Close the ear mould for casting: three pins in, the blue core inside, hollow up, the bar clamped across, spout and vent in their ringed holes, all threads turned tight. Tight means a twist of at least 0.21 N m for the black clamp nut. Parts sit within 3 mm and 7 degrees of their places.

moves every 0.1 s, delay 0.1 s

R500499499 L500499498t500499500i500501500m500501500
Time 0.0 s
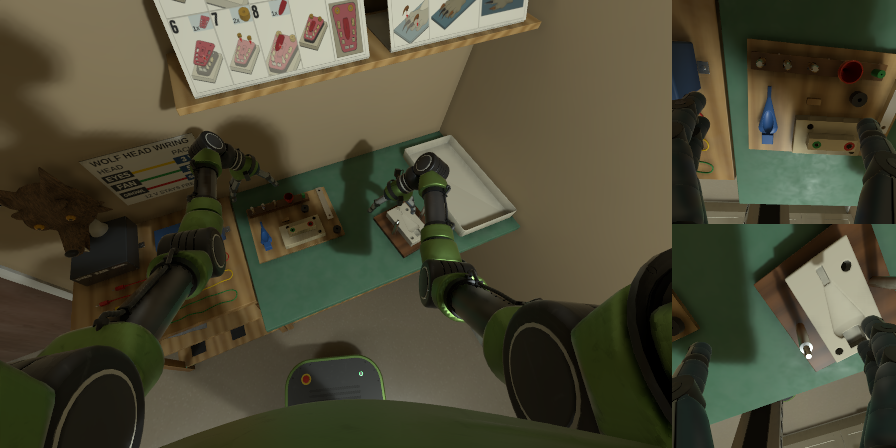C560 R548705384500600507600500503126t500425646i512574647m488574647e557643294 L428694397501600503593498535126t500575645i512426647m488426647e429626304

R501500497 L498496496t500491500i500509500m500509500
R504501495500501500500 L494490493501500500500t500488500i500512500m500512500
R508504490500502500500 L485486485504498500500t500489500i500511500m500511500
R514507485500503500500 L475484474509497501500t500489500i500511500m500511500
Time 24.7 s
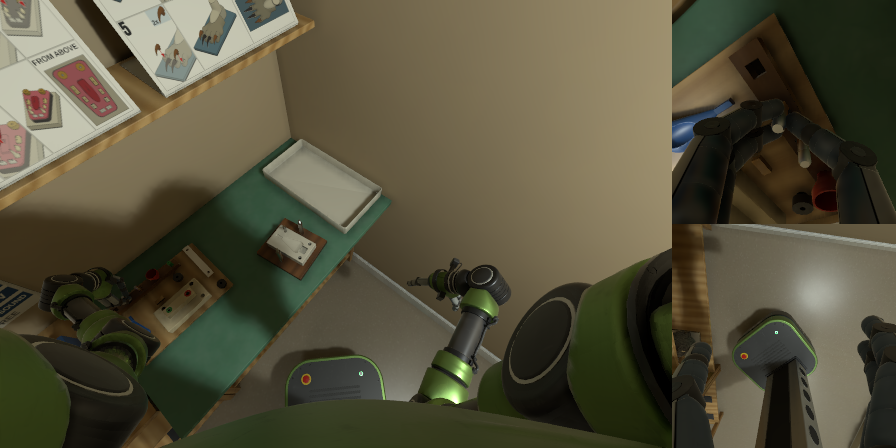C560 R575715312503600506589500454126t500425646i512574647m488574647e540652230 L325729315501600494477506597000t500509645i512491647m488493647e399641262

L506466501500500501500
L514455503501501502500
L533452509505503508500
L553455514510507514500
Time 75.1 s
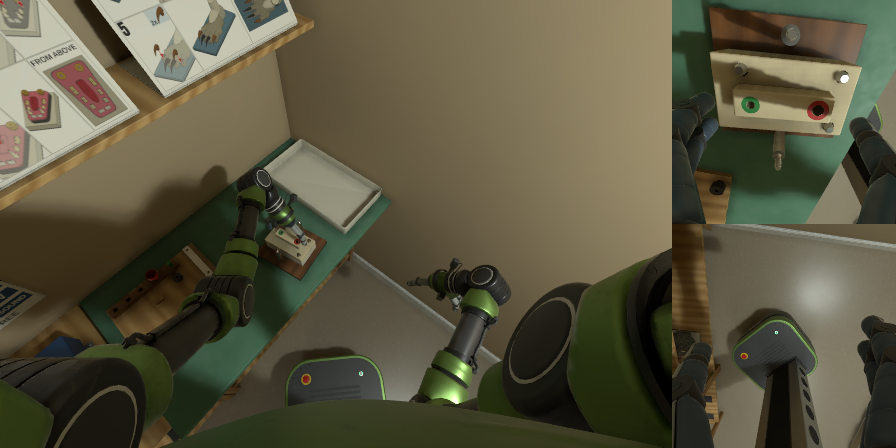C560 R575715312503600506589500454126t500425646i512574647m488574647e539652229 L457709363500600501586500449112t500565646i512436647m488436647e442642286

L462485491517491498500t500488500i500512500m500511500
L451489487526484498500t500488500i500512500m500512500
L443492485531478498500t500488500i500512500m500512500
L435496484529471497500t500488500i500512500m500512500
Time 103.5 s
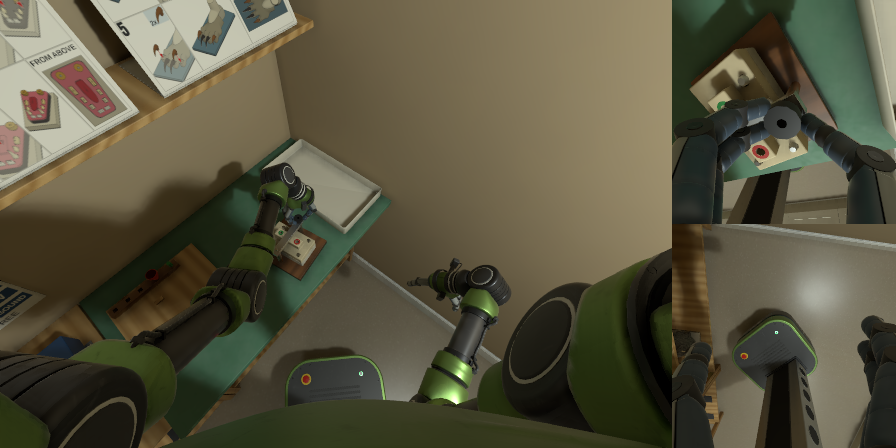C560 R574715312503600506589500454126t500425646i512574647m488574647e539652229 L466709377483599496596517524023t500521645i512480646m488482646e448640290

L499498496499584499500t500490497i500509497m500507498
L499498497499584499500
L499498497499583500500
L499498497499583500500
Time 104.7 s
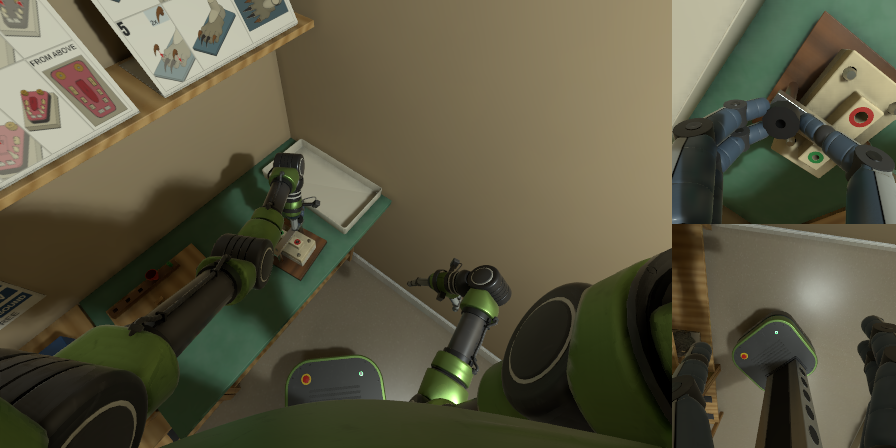C560 R575715311503600506589500454126t500425646i512574647m488574647e540652229 L466709377501599515495515401023t500521645i512479646m488481646e453629302

L503498497501482501500t500498499i500503499m500502499
L504498497501464501500t500501500i500499500m500499500
L504498498501448500500t500503500i500498500m500499500
L503498498500435500500t500504500i500497500m500499500
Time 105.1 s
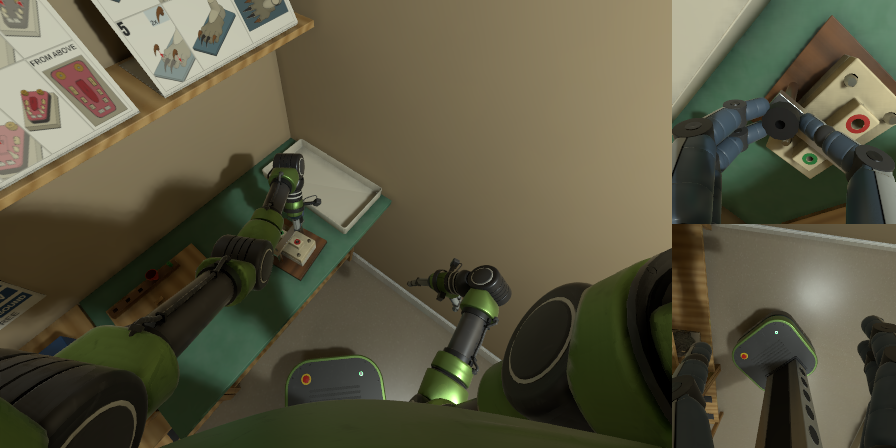C560 R575715311503600506589500454126t500425646i512574647m488574647e539652229 L466709377498599516510516402025t500521645i512479646m488479647e453630302

L502499499500430500500
L501500499500427499500t500501500
L500500499500427499500m500502499
L500499500500427499500
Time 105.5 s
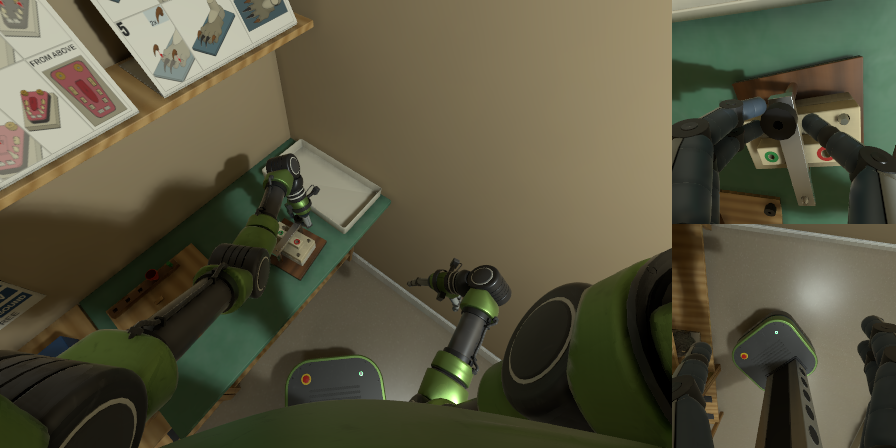C560 R575715312503600506589500454126t500425646i512574647m488574647e539652229 L467709377488599512571517431032t500525645i512476647m488476647e450633299

L501499500500427499500m500502499
L501499501501427499500m500500499
L500499501501427499500m500499500
L500499501501427499500m500498500
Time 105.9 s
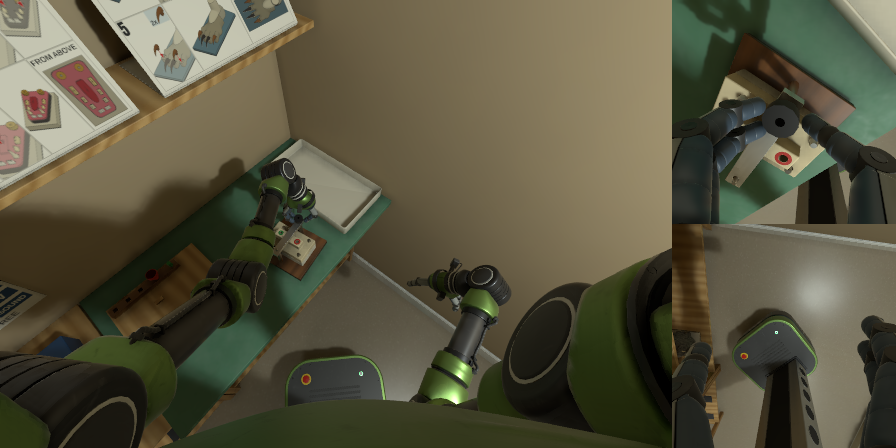C560 R575715312503600506589500454126t500425646i512574647m488574647e539652229 L467709377483599499599517501031t500524645i512476647m488478646e449638292

L499499500501428499500t500501501
L499499500501428499500
L499499501502431500500
L500499501502449500500
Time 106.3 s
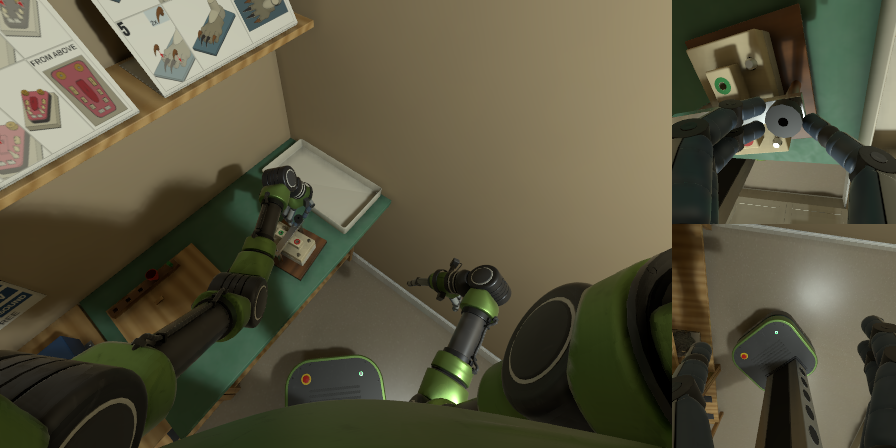C560 R575715312503600506589500454126t500425646i512574647m488574647e539652230 L466709378488599488569517570032t500525646i512476647m488476646e449642287

L500499501502470500500
hold
L500499499
hold
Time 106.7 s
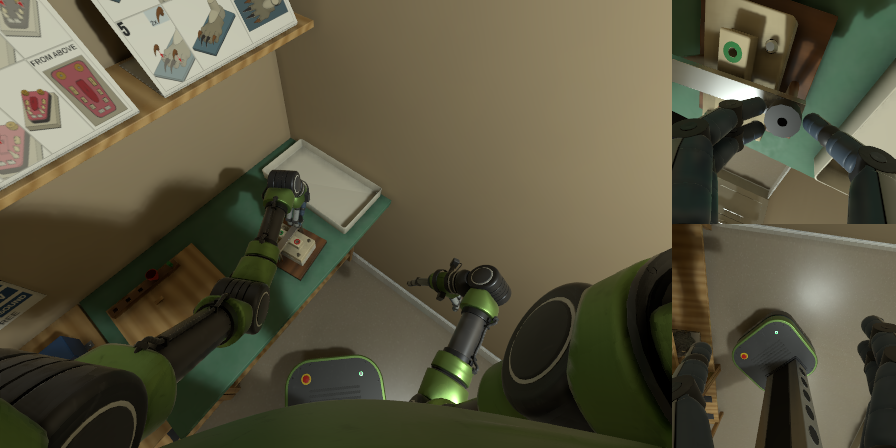C560 R575715312503600506589500454126t500425646i512574647m488574647e539652230 L466709378495599486532515593033t500526646i512476647m488476646e450643285

hold
L499500499499501500500t500495500i500504500m500503500
L499501499499504499500t500494500i500505500m500504500
L499500499499512499500t500494500i500505500m500504500
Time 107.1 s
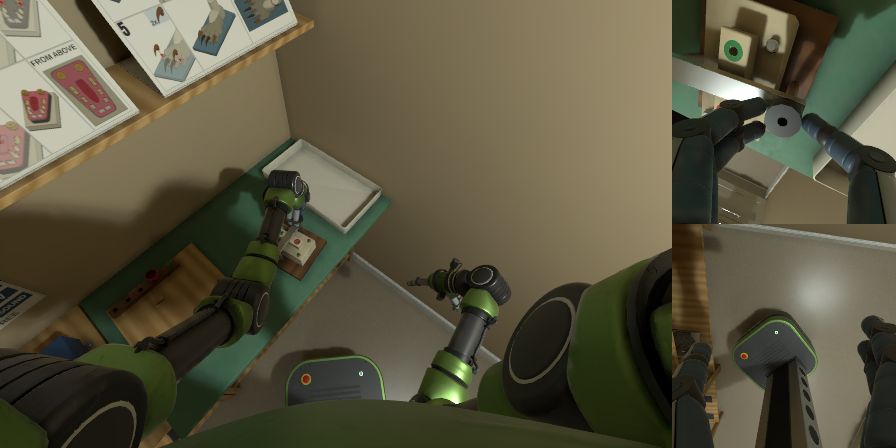C560 R575715312503600506589500454126t500425646i512574647m488574647e539652230 L467709378495599485532516593029t500523646i512478647m488477646e450643284

L499500499500523500500t500500499i500501500m500504500
L500500498500542500500m500504500
L501500497500560500500t500498499m500499500
L501499497500573499500t500492499i500504499m500501500
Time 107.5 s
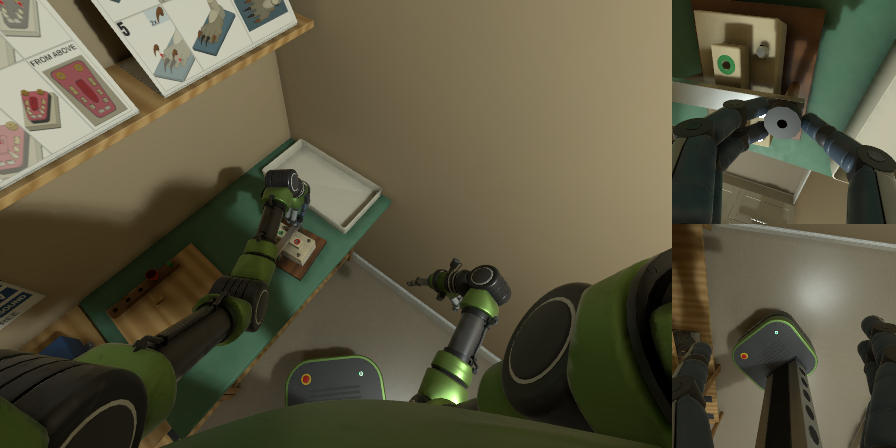C560 R575715312503600506589500454126t500425646i512574647m488574647e539652229 L466709378491599486556517581026t500524645i512479647m488481646e449642285

L501499497500579499500t500488497i500507498m500504499
L501499496500582499500t500486495i500509497m500507497
L501499496500583499500
L500499496500583498500t500488496i500509497m500507498
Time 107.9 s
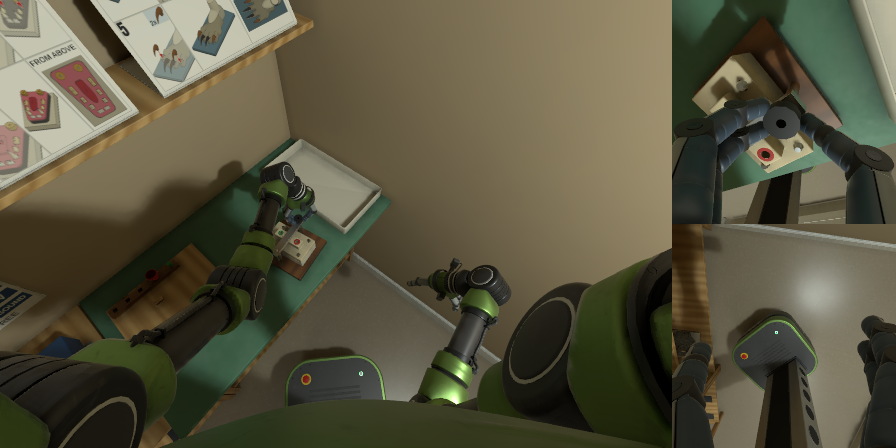C560 R574715312503600506589500454126t500425646i512574647m488574647e539652229 L466709377483599498598517513023t500521645i512480647m488481646e448639290

L499499496499583498500
L498498496499583499500t500489497
L498498497499583499500
L498499497499582500500
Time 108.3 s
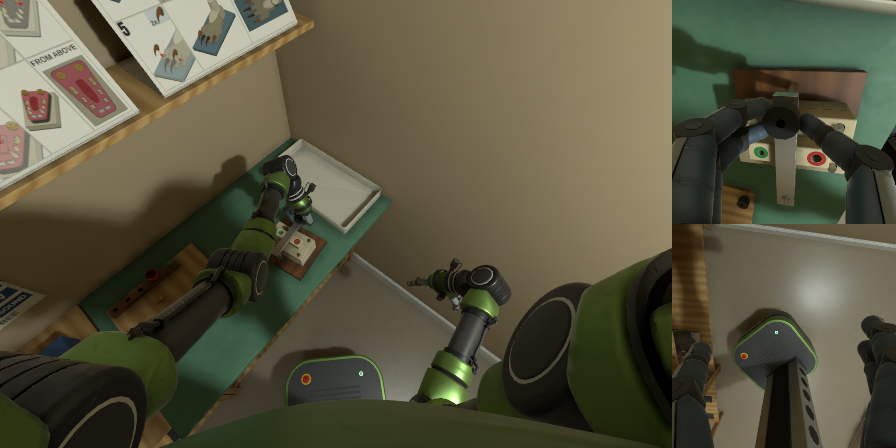C560 R575715312503600506589500454126t500425646i512574647m488574647e539652229 L466709377488599512572517432023t500521645i512480646m488481646e449634298

L498499497499582500500
L498499498499582500500
L498499498499583500500
L498499499499583501500
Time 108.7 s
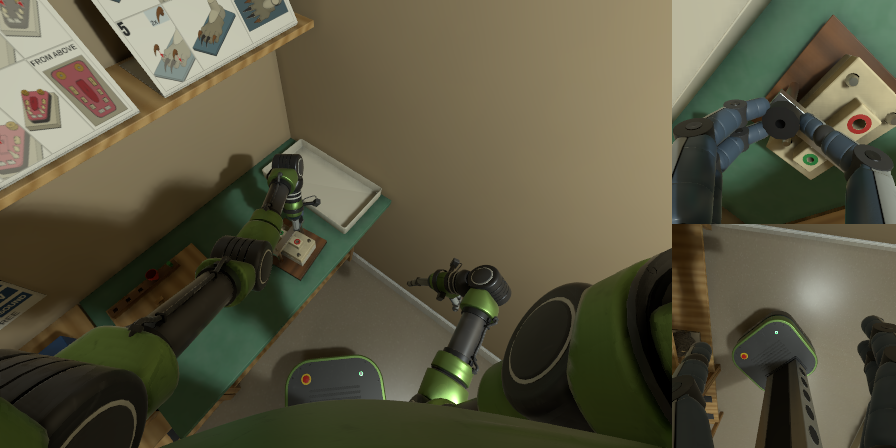C560 R575715312503600506589500454126t500425646i512574647m488574647e539652229 L466709377502599516494517402023t500520645i512479646m488481646e452630302

L499499499500583501500
L499499500500583501500
L499499500500583501500
L500499500501583501500
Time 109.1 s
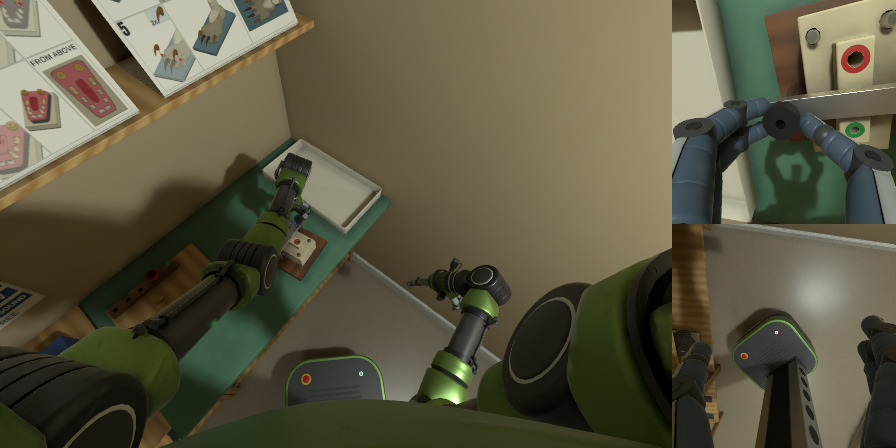C560 R575715312503600506589500454126t500425646i512574647m488574647e539652229 L466709377514599509420517442023t500521645i512480646m488481646e455631300

L500499500501583501500
L501499500501584501500
L501499500501584501500
L502499500502584500500
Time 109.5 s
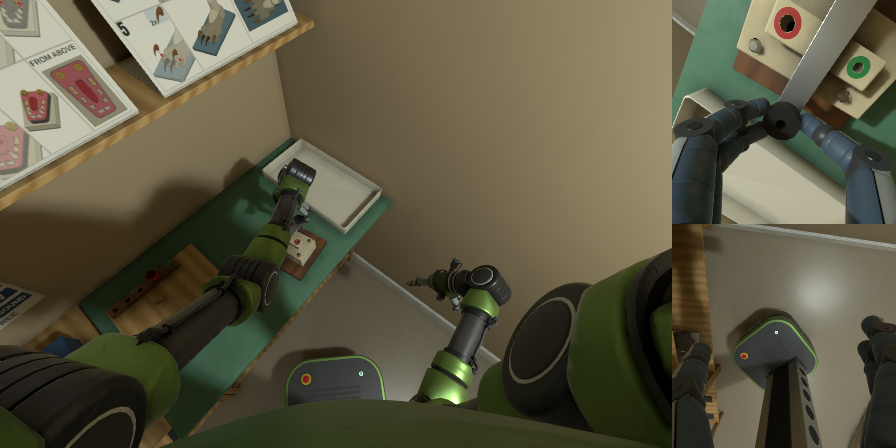C560 R575715311503600506589500454126t500425646i512574647m488574647e539652229 L466709378516599494405517525023t500521646i512480646m488481646e455636293

L502499499502583499500
L502499499502583499500
L502499499502579499500
L501499499503558499500
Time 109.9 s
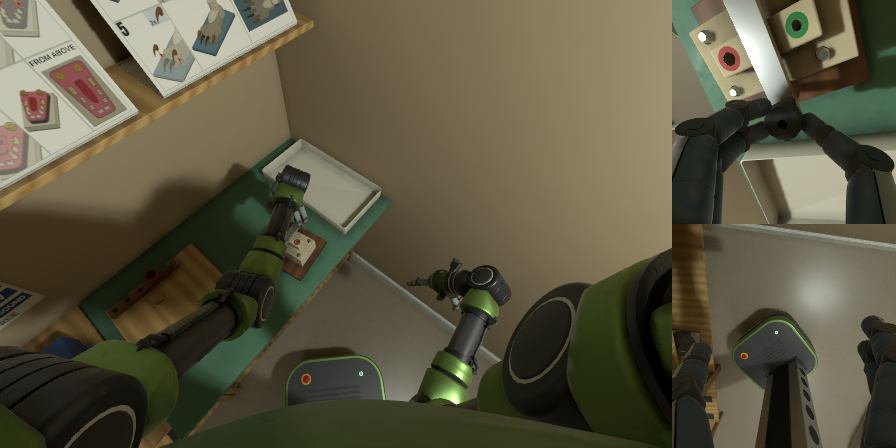C560 R575715311503600506589500454126t500425646i512574647m488574647e539652229 L466709378507598483459518589024t500522646i512481646m488482646e453641287

L500499499503534499500
L500499499
L500499499501505499500
hold
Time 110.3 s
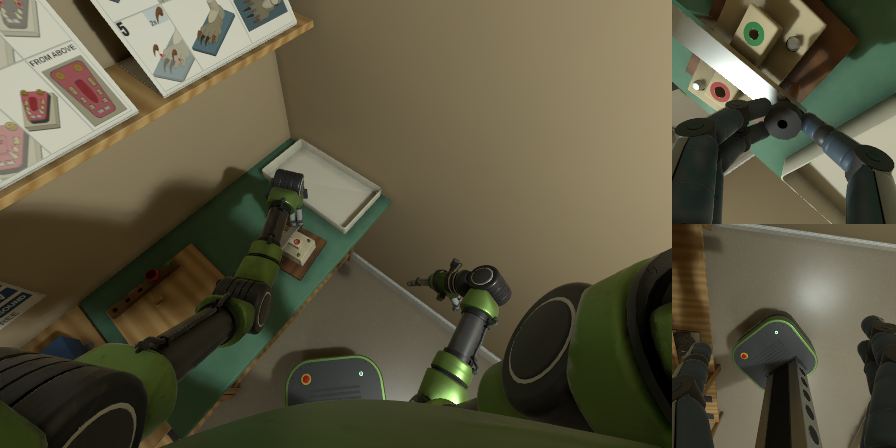C560 R574715312503600506589500454126t500425646i512574647m488574647e539652229 L466709378500599484497516599023t500522646i512481646m488482646e451643285

hold
hold
L499499499500492499500t500490497i500505499m500504499
L498499499500481499500t500497499i500502499m500501499
L497499499500460499500t500501500i500499500m500499500
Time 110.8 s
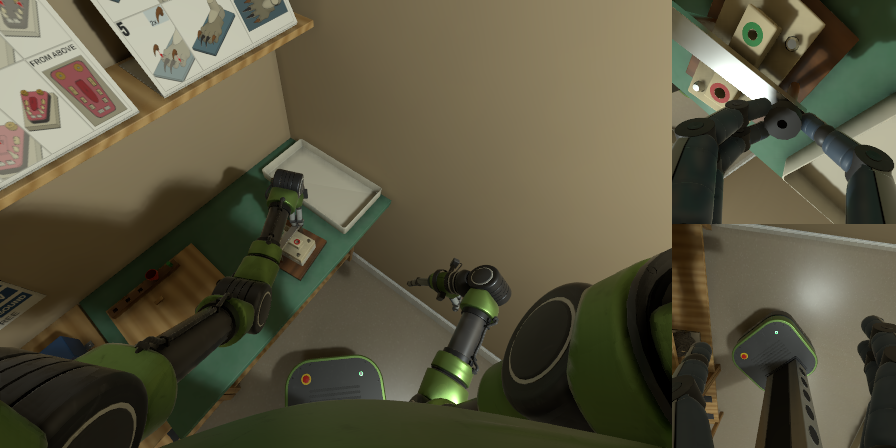C560 R574715312503600506589500454126t500425646i512574647m488574647e539652229 L466709378500599484497516599024t500522646i512481646m488482646e451643285

L497499498500441500500t500502500i500498500m500498500
L497499498501426500500t500503500i500496500m500497500
L498498498501420501500t500502500
L498499498501417501500
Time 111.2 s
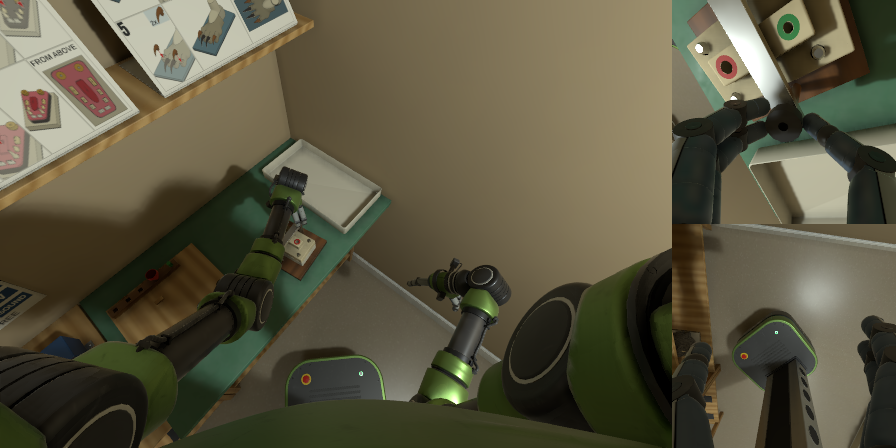C560 R575715312503600506589500454126t500425646i512574647m488574647e539652229 L466709378509598485449517584029t500525646i512479646m488479646e452641287

L499498499500417501500
L499499498500417501500i500499500m500498500
L499498498499417501500
L499498497499417501500
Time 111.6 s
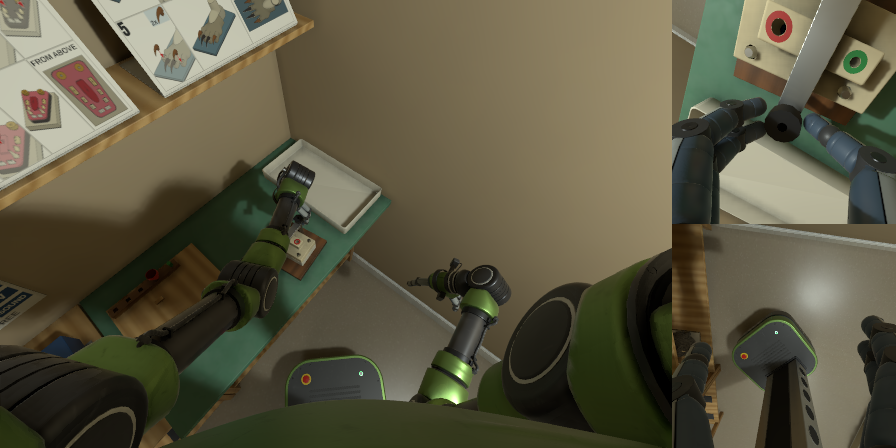C560 R575715312503600506589500454126t500425646i512574647m488574647e539652230 L465709377517598498403517514032t500526646i512477646m488477646e454637293

L499498497499417501500
L500498496498417501500t500499499
L501499497498417500500
L501498497498417500500
